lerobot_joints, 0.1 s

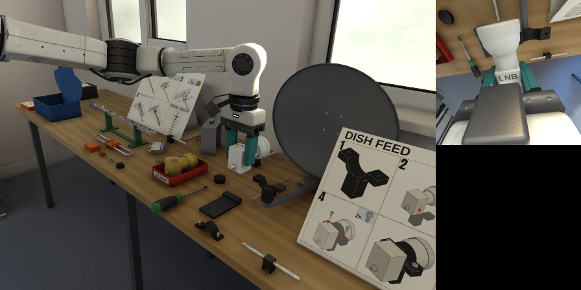R joints 7 74 76 67 -70 -96 -63, 765 -395 195, -1 0 -100, -13 -99 0, 48. Torso joints 391. Base. Camera 169 -772 526, 74 55 -39, 61 -79 2
{"j1.pos": 6.5, "j2.pos": 73.8, "j3.pos": 75.7, "j4.pos": 66.6, "j5.pos": -69.9, "j6.pos": -96.5, "j7.pos": -62.6, "grip.pos": 51, "t1.pos": 391.2, "forward.pos": 0.0, "left.pos": 0.0, "turn_left.pos": 0.0}

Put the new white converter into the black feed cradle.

{"j1.pos": 14.6, "j2.pos": 75.0, "j3.pos": 74.9, "j4.pos": 56.1, "j5.pos": -69.3, "j6.pos": -93.6, "j7.pos": -60.7, "grip.pos": 41, "t1.pos": 390.0, "forward.pos": -0.1, "left.pos": 0.0, "turn_left.pos": 0.0}
